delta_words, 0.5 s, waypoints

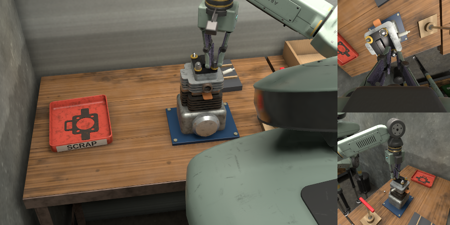R 105 598 877, -1 100 0, 96 0 -29, 13. Base. Camera 846, -1 66 75, 100 2 0

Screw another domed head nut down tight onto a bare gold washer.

R left 1 away 2 cw 64 close 5 B500500500
